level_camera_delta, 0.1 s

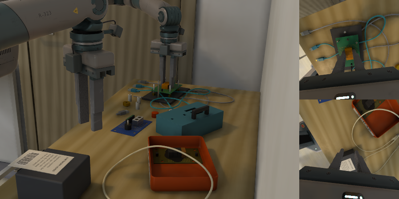R -128 324 749, -1 100 0, 67 1 -74, 42. L 75 418 1345, 0 100 0, 89 0 -45, 26. Base. Camera 466, 1 34 94, 100 -2 0

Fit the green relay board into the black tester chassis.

R500500500 L500511500500500500512 B500500500
